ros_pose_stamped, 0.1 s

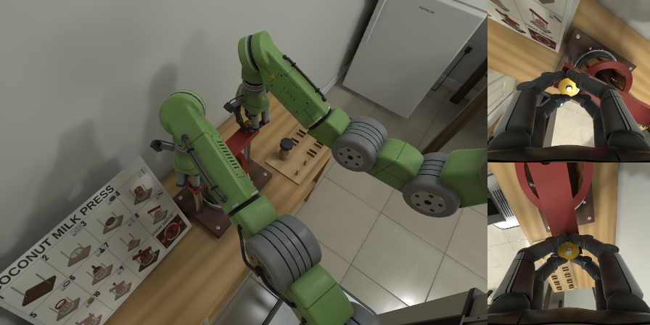R 604 -179 242, 0 0 -100, 98 -19 0, 0, tips 19 -9 144, 18 7 144, -18 10 144, -18 -8 144. L 601 57 243, 0 0 -100, 44 -90 0, 0, tips 22 4 144, 18 -12 146, -18 -2 143, -18 10 146. Base. Camera 293 300 928, 30 -45 -84, -78 -62 5
right_pose: {position: {x: 0.6043, y: -0.1792, z: 0.2425}, orientation: {x: -0.773, y: -0.635, z: 0.000, w: 0.000}}
right_gripper: {position: 0.0000}
right_thumb: {thumb_x: 0.0192, thumb_y: -0.0087, thumb_z: 0.1444}
right_index: {index_x: 0.0184, index_y: 0.0073, index_z: 0.1439}
right_middle: {middle_x: -0.0184, middle_y: 0.0097, middle_z: 0.1444}
right_ring: {ring_x: -0.0184, ring_y: -0.0080, ring_z: 0.1438}
left_pose: {position: {x: 0.6014, y: 0.0566, z: 0.2428}, orientation: {x: -0.974, y: -0.228, z: 0.001, w: 0.001}}
left_gripper: {position: 0.0000}
left_thumb: {thumb_x: 0.0219, thumb_y: 0.0036, thumb_z: 0.1436}
left_index: {index_x: 0.0184, index_y: -0.0124, index_z: 0.1460}
left_middle: {middle_x: -0.0184, middle_y: -0.0018, middle_z: 0.1429}
left_ring: {ring_x: -0.0184, ring_y: 0.0099, ring_z: 0.1457}
base: {forward: 0.0000, left: 0.0000, turn_left: 0.000}

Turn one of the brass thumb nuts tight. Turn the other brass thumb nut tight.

right_pose: {position: {x: 0.6044, y: -0.1789, z: 0.2441}, orientation: {x: -0.779, y: -0.627, z: 0.000, w: 0.000}}
right_thumb: {thumb_x: 0.0182, thumb_y: 0.0032, thumb_z: 0.1395}
right_index: {index_x: 0.0184, index_y: -0.0087, index_z: 0.1355}
right_middle: {middle_x: -0.0184, middle_y: -0.0107, middle_z: 0.1356}
right_ring: {ring_x: -0.0184, ring_y: 0.0099, ring_z: 0.1361}
left_pose: {position: {x: 0.6033, y: 0.0573, z: 0.2440}, orientation: {x: -0.975, y: -0.221, z: -0.001, w: 0.000}}
left_gripper: {position: 0.0024}
left_thumb: {thumb_x: 0.0189, thumb_y: 0.0097, thumb_z: 0.1456}
left_index: {index_x: 0.0184, index_y: -0.0087, index_z: 0.1453}
left_middle: {middle_x: -0.0184, middle_y: -0.0089, middle_z: 0.1449}
left_ring: {ring_x: -0.0184, ring_y: 0.0087, ring_z: 0.1447}
